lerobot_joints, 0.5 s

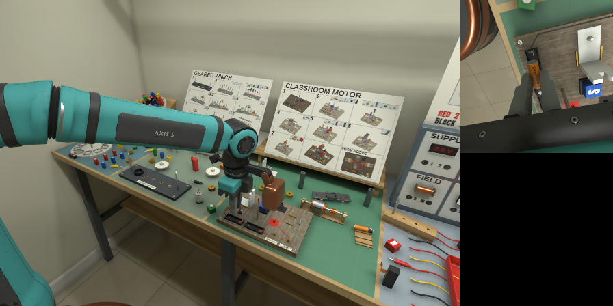R joints 46 -6 116 0 70 60, 418 -377 68, 0 -1 -100, 96 -28 0, 13. Camera -124 -495 558, 85 21 -49, 25 -97 1
{"j1.pos": 46.4, "j2.pos": -5.7, "j3.pos": 115.6, "j4.pos": -0.4, "j5.pos": 70.0, "j6.pos": 60.2, "grip.pos": 12}

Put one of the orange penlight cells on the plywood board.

{"j1.pos": 46.2, "j2.pos": -5.6, "j3.pos": 117.3, "j4.pos": -0.4, "j5.pos": 68.0, "j6.pos": 60.4, "grip.pos": 0}
